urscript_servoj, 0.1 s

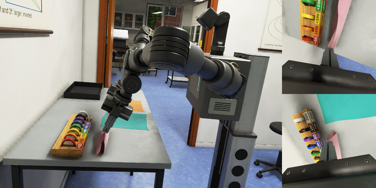R joints 114 -14 -113 89 -65 1 100, 536 83 108, 39 3 -92, -92 -6 -39, 2. L joints 116 44 -117 125 -69 -12 82, 522 299 107, 39 2 -92, -92 -6 -39, 2. Torso joints 688. Base. Camera 406 1113 464, -1 -97 -25, -100 -1 9
servoj([1.9942, -0.2421, -1.9695, 1.5585, -1.1383, 0.0222, 1.7449]) # right
rq_move(250) # right
servoj([2.0235, 0.7684, -2.0443, 2.1765, -1.2058, -0.2133, 1.4254]) # left
rq_move(250) # left
set_torso([0.688])
set_base([0.000, 0.000, 0.0000])

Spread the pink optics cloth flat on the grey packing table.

servoj([1.9835, -0.2489, -1.9705, 1.6269, -1.1462, -0.0440, 1.8127]) # right
rq_move(255) # right
servoj([2.0178, 0.7737, -2.0738, 2.2455, -1.1923, -0.2882, 1.4784]) # left
rq_move(255) # left
set_torso([0.687])
